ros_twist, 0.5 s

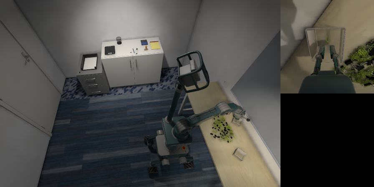R 693 89 783, 27 -10 -96, -67 -73 -11, 14. Base. Camera -401 -472 2236, 4 59 -81, 99 -10 -2

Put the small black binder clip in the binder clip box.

twist: {linear: {x: -0.059, y: 0.000, z: 0.136}, angular: {x: -0.03, y: -0.01, z: 0.28}}
gripper: {position: 0.035}
cmd_vel: {linear: {x: 0.000, y: 0.000}, angular: {z: 0.000}}
